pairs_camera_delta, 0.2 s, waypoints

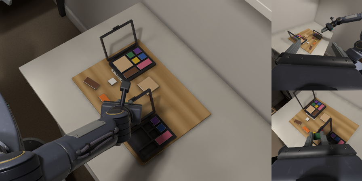R -34 41 1068, 6 -21 97, 99 11 -4, 25. L -364 -309 1096, 82 58 -2, -43 59 -68, 110. Base. Camera 1110, 3 -51 -86

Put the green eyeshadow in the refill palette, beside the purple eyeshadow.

R: position x=+75 y=+51 z=+25 rotation rx=+0.9 ry=-13.7 rz=-21.9 grip=-4 | L: position x=+0 y=+0 z=+0 rotation rx=+0.0 ry=+0.0 rz=+0.0 | base forward=+0 left=+0 turn_left=+0.0
